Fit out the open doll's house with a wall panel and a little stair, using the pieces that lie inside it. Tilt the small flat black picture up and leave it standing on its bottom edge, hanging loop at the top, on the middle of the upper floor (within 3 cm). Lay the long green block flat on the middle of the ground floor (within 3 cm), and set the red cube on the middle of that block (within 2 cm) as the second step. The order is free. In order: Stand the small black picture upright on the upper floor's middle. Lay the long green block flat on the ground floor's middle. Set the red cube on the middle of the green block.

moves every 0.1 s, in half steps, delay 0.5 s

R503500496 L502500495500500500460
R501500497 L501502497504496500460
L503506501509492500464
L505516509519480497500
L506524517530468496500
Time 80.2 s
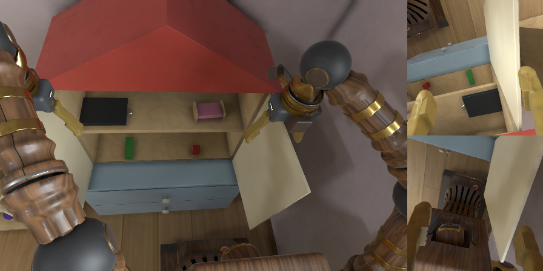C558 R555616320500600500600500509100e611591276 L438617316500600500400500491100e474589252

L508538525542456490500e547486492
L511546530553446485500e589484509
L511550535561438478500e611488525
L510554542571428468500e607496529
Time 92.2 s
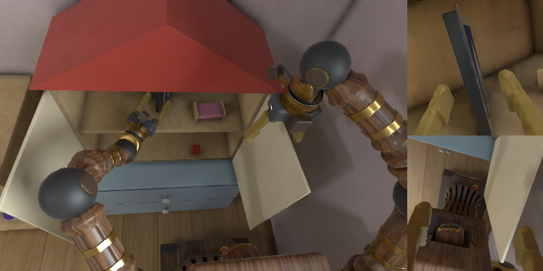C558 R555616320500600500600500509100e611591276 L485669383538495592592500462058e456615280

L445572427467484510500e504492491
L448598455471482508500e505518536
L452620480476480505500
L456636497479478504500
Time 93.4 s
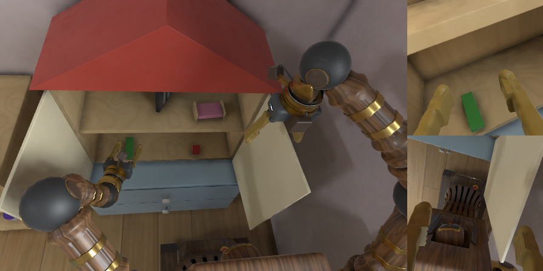C558 R555616320500600500600500509100e611591276 L461708357513533593599499486058e450616275

L495518498
hold
hold
hold
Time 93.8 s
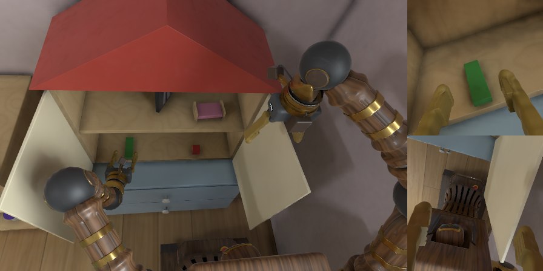C558 R555616320500600500600500509100e611591276 L455729359503541591600499498058e450632287

L500502504
L501506515
L502514535
L503520550501502502500
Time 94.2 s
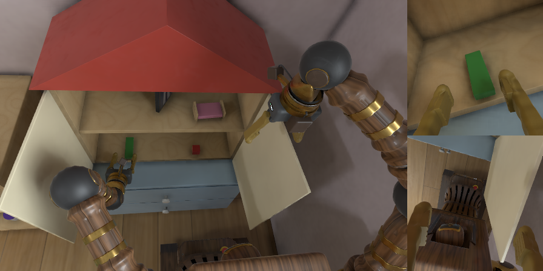C558 R555616320500600500600500509100e611591276 L454733359500542591600500500058e451635289

L502524557
L503524555
L504520543
L504512530
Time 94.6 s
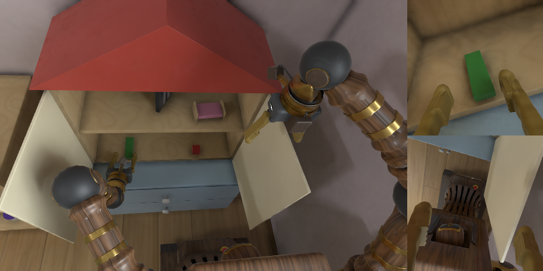C558 R555616320500600500600500509100e611591276 L454734361500543590600500500058e451636290

L500506513
L500500504
hold
L501498497500500500460
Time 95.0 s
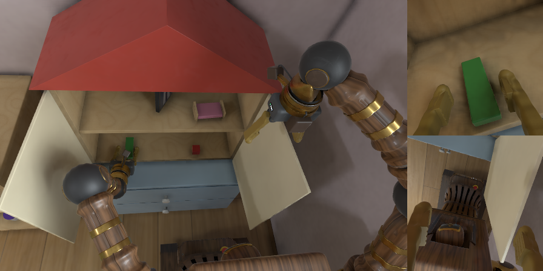C558 R555616320500600500600500509100e611591276 L454738370501542591600500499058e454642294

L501498497500500500460
L501498497500500500460
L501498497500500500460
hold
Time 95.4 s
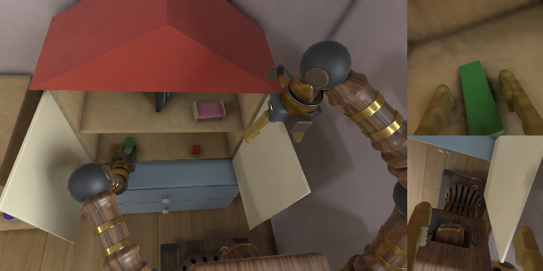C558 R555616320500600500600500509100e611591276 L454740373500542591600500499058e455644295

hold
hold
hold
L505492502
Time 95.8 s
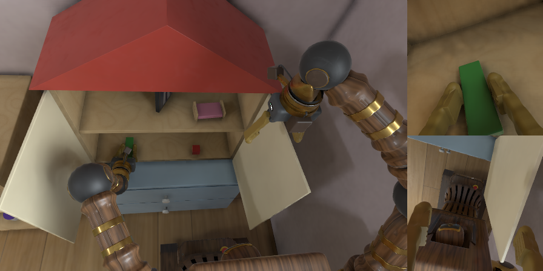C558 R555616320500600500600500509100e611591276 L455740373500542591600500499031e455644295

L512488505500502500500
L529480517500506500500
L547476526500510500500
L571478543500522500500
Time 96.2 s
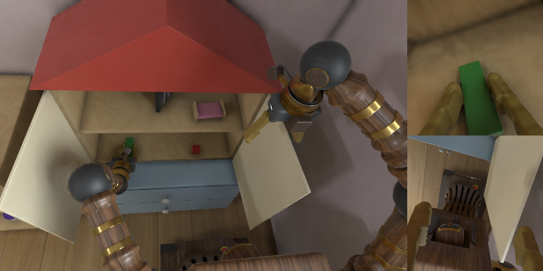C558 R555616320500600500600500509100e611591276 L455740373500542591600500499031e455644295

L592484554500534500500e536526527
L608492562500544500500
L613498564500548500500
L606502559500546500500
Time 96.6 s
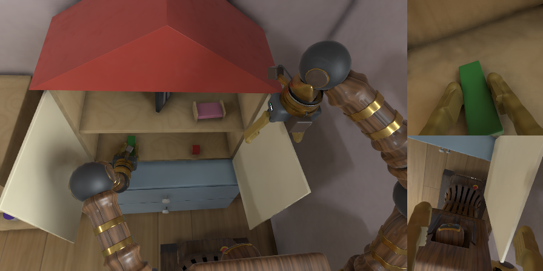C558 R555616320500600500600500509100e611591276 L457738375502542591600500498031e456643296

L590506549500540500500
L566512534500528500500
L547516521502518499500
L527516509
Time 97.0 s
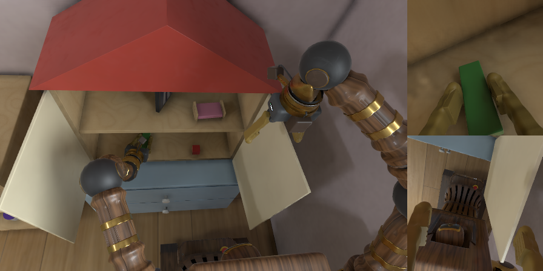C558 R555616320500600500600500509100e611591276 L473736385520543588598500478031e461644299

L517512503
hold
hold
hold
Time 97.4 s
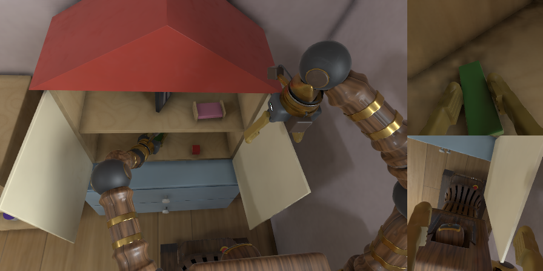C558 R555616320500600500600500509100e611591276 L488738394538543582590500457031e464651302

L502498495500500500527
hold
hold
hold
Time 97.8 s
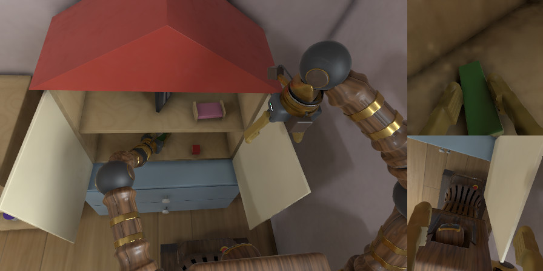C558 R555616320500600500600500509100e611591276 L490740395541542581589500455031e466655303

hold
L497490490
L495482482500502500500
L496470466500508500500
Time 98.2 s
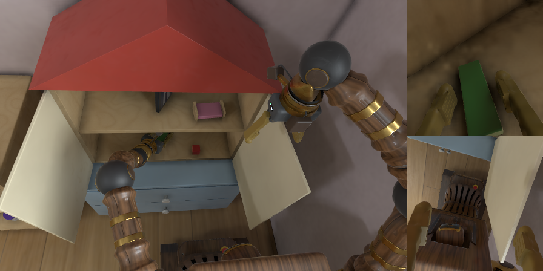C558 R555616320500600500600500509100e611591276 L490740395541542581589500455057e466655303

L505464453502516499500e490482494
L528468444503536496500e494494496
L556476438504558496500e505516506
L578486434505576493500e523534515
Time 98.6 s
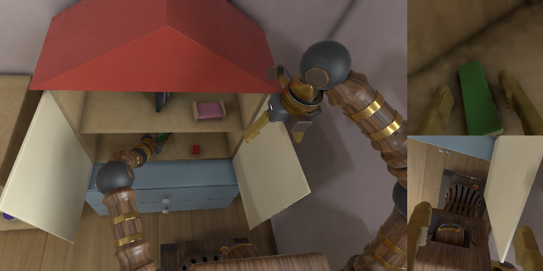C558 R555616320500600500600500509100e611591276 L490740395541542581589500455058e466654303

L590492430505586493500
L588498431504584494500
L579500435502576495500
L560500450503558496500
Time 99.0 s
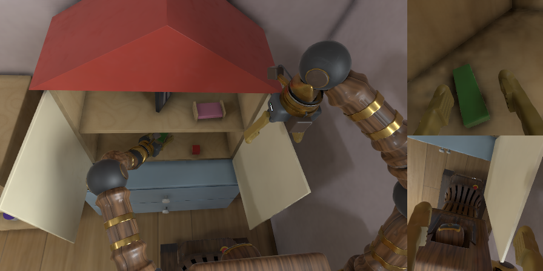C558 R555616320500600500600500509100e611591276 L492734387551541576583500444058e463648301

L542498463503540496500
L522496478502522499500
L510498488
hold
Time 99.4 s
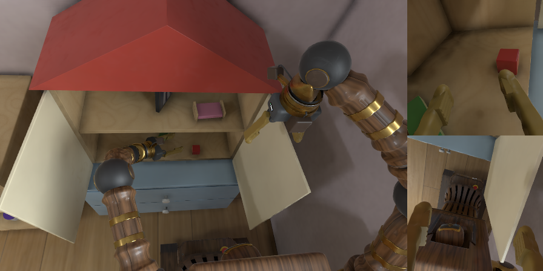C558 R555616320500600500600500509100e611591276 L506733377582536545549500413058e466651303

hold
hold
L507500496
L515504499
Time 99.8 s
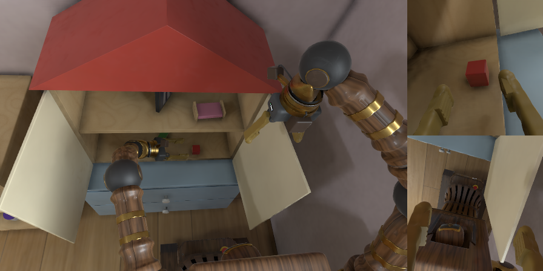C558 R555616320500600500600500509100e611591276 L513733371590535526527500404058e470656305

L531512504499500498500
L545516509
L554520509
L552520510502500499500
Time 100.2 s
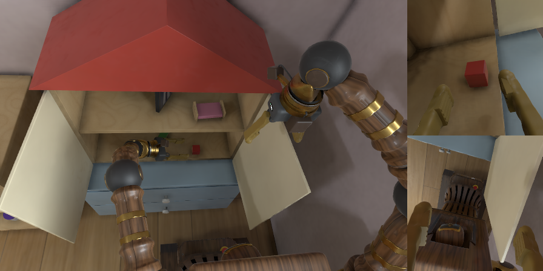C558 R555616320500600500600500509100e611591276 L513733371590535525527500404058e471656305

L541516506
L527510504
L514504497
hold
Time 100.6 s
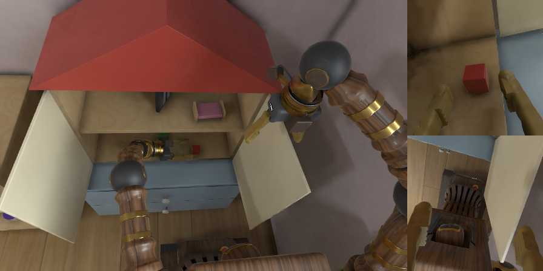C558 R555616320500600500600500509100e611591276 L518736373591534525526499404058e473659306

hold
L500496496500500500460
L500496496500500500460
L500496496500500500460
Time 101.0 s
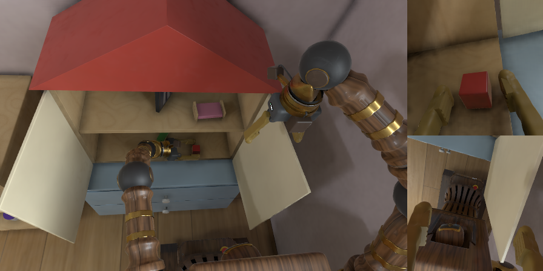C558 R555616320500600500600500509100e611591276 L525739374591534525526500403058e477663307

L500498496500500500460
hold
hold
hold
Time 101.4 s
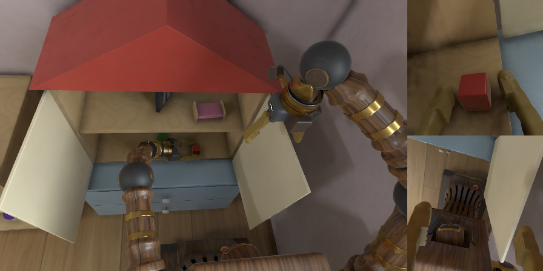C558 R555616320500600500600500509100e611591276 L525739374591534525526500403049e477663307

hold
L495488498
L487480502500498500500
L474464511500494500500
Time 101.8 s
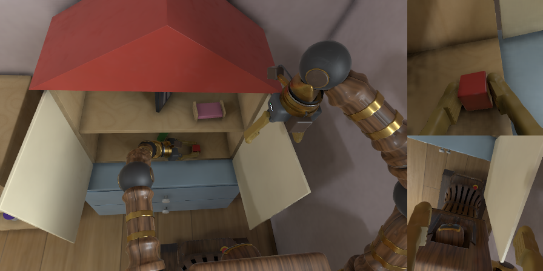C558 R555616320500600500600500509100e611591276 L525739374591534524526500403031e478663307

L462456519500486500500
L444458531500470500500e484486495
L430470540500452500500
L419484548502434499500
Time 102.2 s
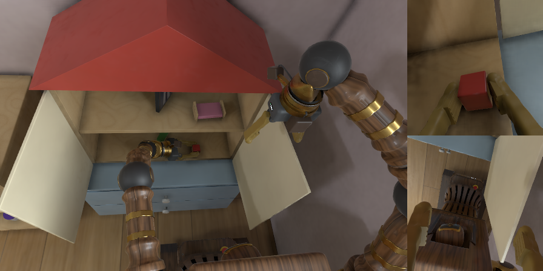C558 R555616320500600500600500509100e611591276 L525738375591534524526500403031e477663307

L412492551502424499500
L408498549500420500500
L409502546498420501500e467504488
L419502539498428501500e484508495
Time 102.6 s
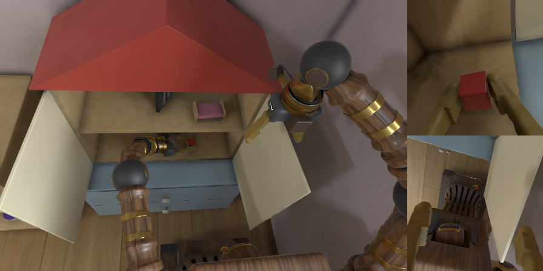C558 R555616320500600500600500509100e611591276 L518732379588534534537500407031e474658306

L432502530498438501500e502512504
L452502520498454501500
L468500512498470501500
L483498506500484500500
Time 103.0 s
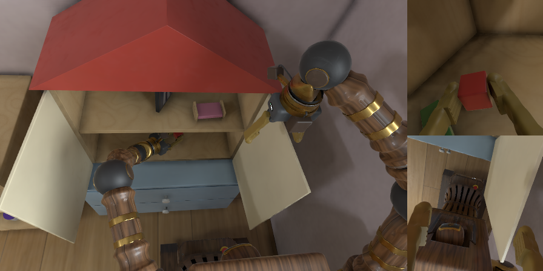C558 R555616320500600500600500509100e610592276 L503731389565533569573500431031e465652302

hold
L499498498
hold
hold
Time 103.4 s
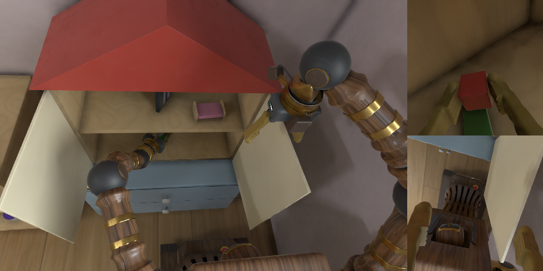C558 R555616320500600500600500509100e611591276 L492732394538534586592499460031e462651301

hold
hold
hold
L504496496
hold
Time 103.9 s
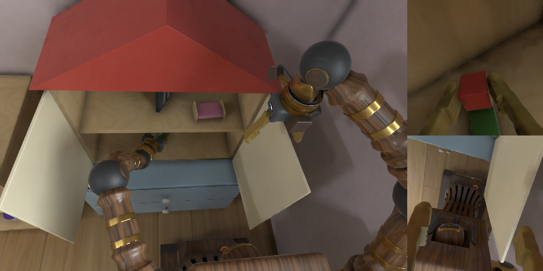C558 R555616320500600500600500509100e611591276 L490732395534534588593499464031e463650301

hold
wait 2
L500502496
L500506496
L499512494
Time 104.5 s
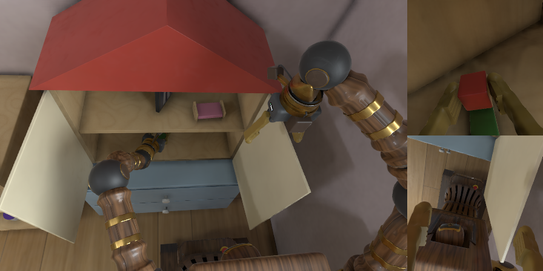C558 R555616320500600500600500509100e611591276 L490732395534534588593499464031e463650301

L499514494
L499514494
L499508494
L500504496
hold
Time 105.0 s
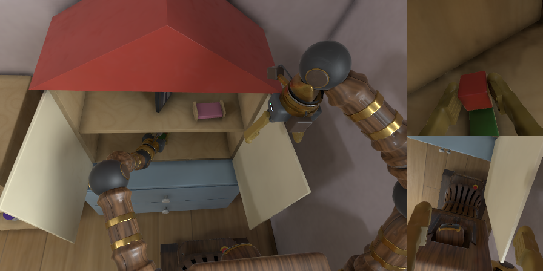C558 R555616320500600500600500509100e611591276 L490732395534534588593499464031e463651301

hold
hold
L500500496498500501527
hold
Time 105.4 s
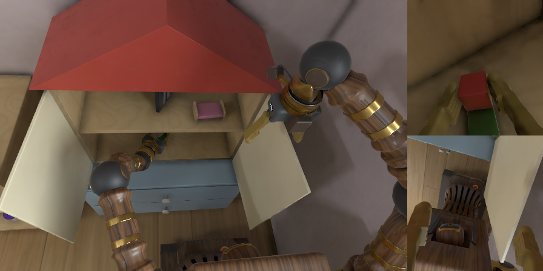C558 R555616320500600500600500509100e611591276 L490735395534534588593499464031e463653302

L503498496500500500500
hold
hold
hold
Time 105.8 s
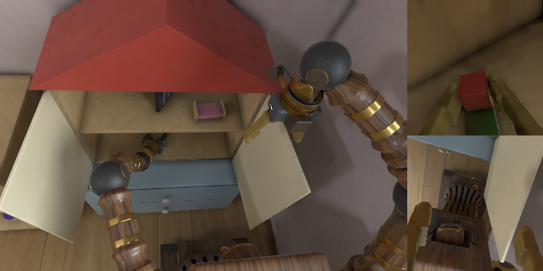C558 R555616320500600500600500509100e611591276 L490735395534533588593499464031e463653302

L500496491
L497494486
L490488471
L485482456
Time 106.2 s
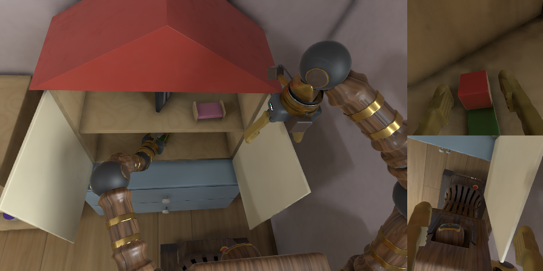C558 R555616320500600500600500509100e611591276 L490735395534534588593499464058e463653302

L477476436
L471472416
L465470399
L461470387
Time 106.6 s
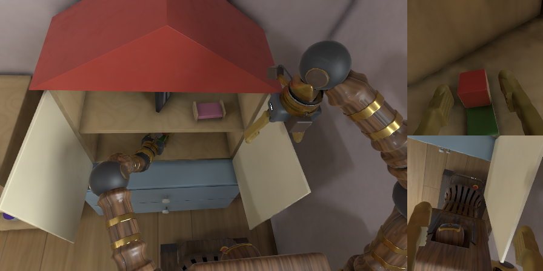C558 R555616320500600500600500509100e611591276 L490735394534534588593499464058e463653301

L462472389
L466476401e461476462
L472480422
L482486446
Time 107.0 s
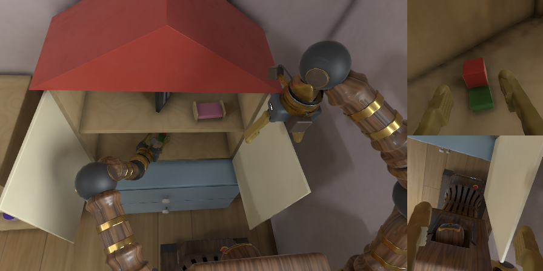C558 R555616320500600500600500509100e611591276 L485731383534534588593500464058e457647297

L488492468
L495496482
hold
hold
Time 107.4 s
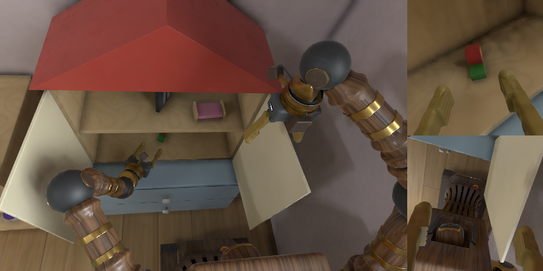C558 R555616320500600500600500509100e611591276 L478727365533534588594500465058e448639288

hold
hold
hold
L499498498
